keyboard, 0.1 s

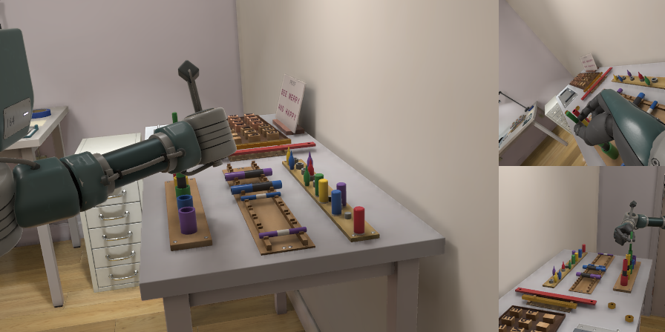R -148 214 930, -73 26 63, 66 1 75, 0, tips 15 37 124, 16 57 125, 7 45 63, -10 43 56, -22 42 51. Base. Camera 1177, -2 30 95, 100 7 0

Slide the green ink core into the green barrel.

> f2 s1
